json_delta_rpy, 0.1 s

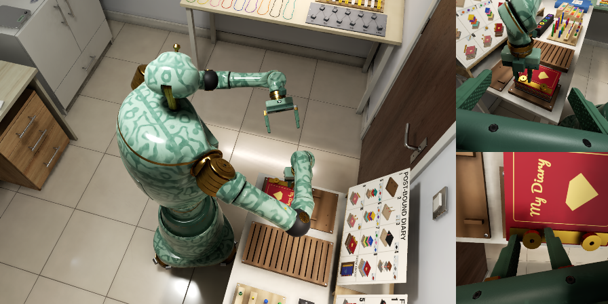R 415 -280 87, -1 0 -100, -84 54 1, 35. L 462 -105 273, -38 -83 -40, -86 48 -19, 110. Base. Camera -187 -711 1521, 27 44 -86, 84 -55 -2

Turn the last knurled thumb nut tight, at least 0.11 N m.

{"right": {"rotation": {"roll": 0.0, "pitch": 0.0, "yaw": -10.9}, "grip": 0.00}}
